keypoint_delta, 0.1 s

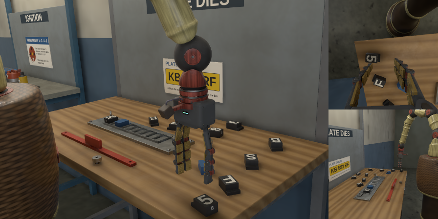R 54 357 722, -1 100 1, -64 -2 77, 70. Base. Camera 440, -2 27 96, 100 6 0

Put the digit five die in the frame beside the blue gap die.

R516512468494499493508501504 B500500500
